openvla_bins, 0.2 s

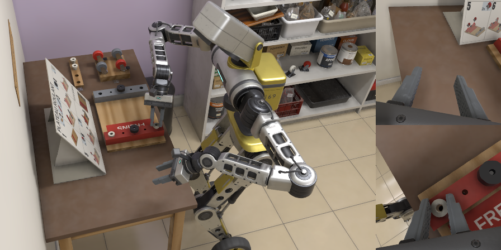R -128 -6 1825, -11 98 16, -99 -11 0, 24. L -100 170 1538, -83 31 47, 15 -68 71, 50. Base. Camera 2169, 8 -71 -70

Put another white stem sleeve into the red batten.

127 132 131 128 128 128 1 128 128 128 128 128 128 115 128 128 128
